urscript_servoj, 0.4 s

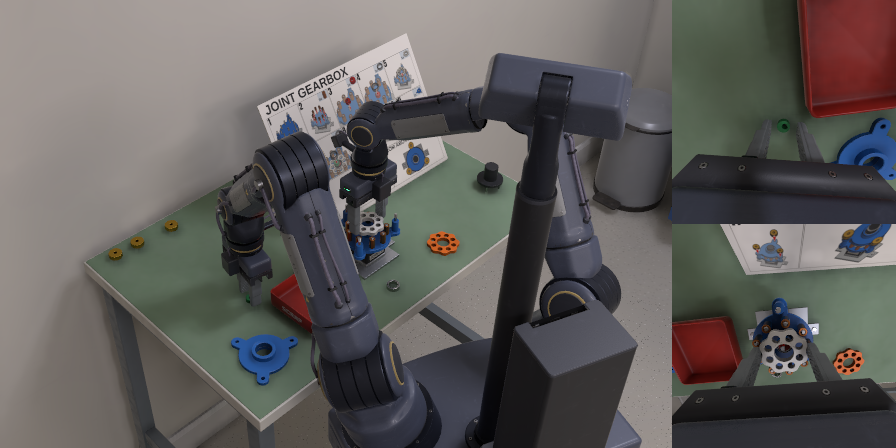R joints -30 40 3 86 -21 66 22, 459 9 101, 0 0 -100, 36 -93 0, 62. L joints -21 29 -33 107 -6 45 -85, 434 265 22, -1 0 -100, -99 -17 0, 33. Torso joints 460. Base. Camera -775 595 1282, 69 -29 -66, -39 -92 0
servoj([-0.5235, 0.7033, 0.0588, 1.5032, -0.3619, 1.1598, 0.3837]) # right
rq_move(111) # right
servoj([-0.3639, 0.5099, -0.5833, 1.8739, -0.1081, 0.7825, -1.4790]) # left
rq_move(178) # left
set_torso([0.460])
set_base([0.000, 0.000, 0.0000])

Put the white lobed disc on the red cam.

servoj([-0.5228, 0.7053, 0.0580, 1.5071, -0.3628, 1.1544, 0.3845]) # right
rq_move(133) # right
servoj([-0.3505, 0.5261, -0.5762, 1.8778, -0.1030, 0.7598, -1.4838]) # left
set_base([0.000, 0.000, -0.0004])
